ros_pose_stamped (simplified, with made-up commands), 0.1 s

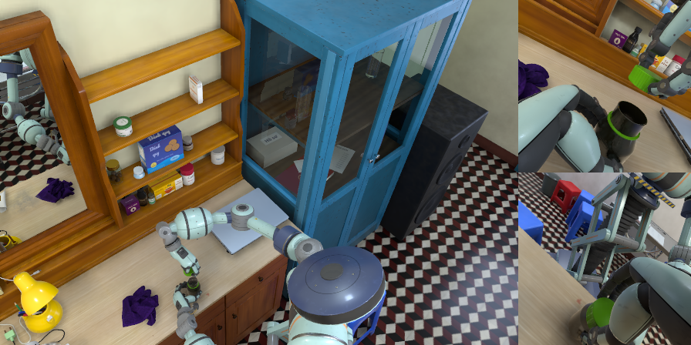R 521 -284 145, -1 1 -100, -84 54 1, 37, tips 15 20 124, 24 71 125, 6 74 125, -10 43 56. L 509 -249 45, -37 -80 -47, -90 43 0, 50, tips 15 -12 125, 24 -76 126, 7 -77 125, -11 -43 55. Camera 249 665 1744, 1 -69 -72, -100 -7 5
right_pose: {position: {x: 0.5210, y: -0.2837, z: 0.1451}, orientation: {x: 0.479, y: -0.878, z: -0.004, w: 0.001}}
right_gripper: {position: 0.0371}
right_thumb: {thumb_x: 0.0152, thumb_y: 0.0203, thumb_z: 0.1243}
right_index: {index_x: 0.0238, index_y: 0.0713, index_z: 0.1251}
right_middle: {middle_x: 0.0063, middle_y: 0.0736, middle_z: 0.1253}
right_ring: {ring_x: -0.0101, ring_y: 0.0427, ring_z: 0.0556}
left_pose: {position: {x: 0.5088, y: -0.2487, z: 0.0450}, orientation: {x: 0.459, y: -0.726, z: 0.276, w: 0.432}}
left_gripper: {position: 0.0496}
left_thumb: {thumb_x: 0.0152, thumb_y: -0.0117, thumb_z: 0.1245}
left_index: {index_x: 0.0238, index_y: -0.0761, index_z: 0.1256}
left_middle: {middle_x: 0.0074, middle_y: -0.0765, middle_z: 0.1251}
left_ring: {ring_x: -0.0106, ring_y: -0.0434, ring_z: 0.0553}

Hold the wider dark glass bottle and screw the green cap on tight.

right_pose: {position: {x: 0.5156, y: -0.2722, z: 0.1448}, orientation: {x: 0.632, y: -0.775, z: -0.003, w: 0.000}}
right_gripper: {position: 0.0225}
right_thumb: {thumb_x: 0.0173, thumb_y: 0.0449, thumb_z: 0.1182}
right_index: {index_x: 0.0223, index_y: 0.0597, index_z: 0.1222}
right_middle: {middle_x: 0.0060, middle_y: 0.0612, middle_z: 0.1217}
right_ring: {ring_x: -0.0100, ring_y: 0.0420, ring_z: 0.0562}
left_pose: {position: {x: 0.5089, y: -0.2485, z: 0.0450}, orientation: {x: 0.459, y: -0.725, z: 0.276, w: 0.432}}
left_gripper: {position: 0.0349}
left_thumb: {thumb_x: 0.0192, thumb_y: -0.0558, thumb_z: 0.1114}
left_index: {index_x: 0.0211, index_y: -0.0521, index_z: 0.1195}
left_middle: {middle_x: 0.0054, middle_y: -0.0555, middle_z: 0.1181}
left_ring: {ring_x: -0.0106, ring_y: -0.0434, ring_z: 0.0552}
